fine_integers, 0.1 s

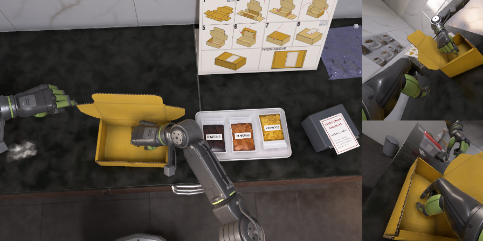R 534 5 869, 2 15 -99, 6 99 15, 3, tips 19 34 124, 15 62 125, 6 43 74, -10 40 66, -21 39 59. L 593 232 974, 35 -39 -85, -28 82 -50, 22, tips 15 -21 125, 15 -72 125, 7 -44 74, -10 -40 66, -21 -39 59. Base. Camera 296 -143 1842, 33 4 -94, 14 -99 1
53356,518,86912,987,31183,2318,343,1938,3444,12374,1526,6225,12544,640,4348,7394,-996,4045,6609,-2116,3910,5921,59323,23232,97418,-5273,27255,-6810,2189,1520,-2112,12458,1512,-7229,12543,660,-4372,7412,-957,-4028,6565,-2135,-3867,5938,0,0,0

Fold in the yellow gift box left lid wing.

52695,667,85685,971,31308,2336,1044,2481,2686,12523,1497,6194,12533,634,4361,7399,-1002,4047,6556,-2158,3894,5862,59179,23395,97457,-5290,27237,-6800,2197,1530,-2099,12460,1507,-7228,12541,658,-4375,7424,-961,-4036,6545,-2116,-3860,5933,12,2,-3
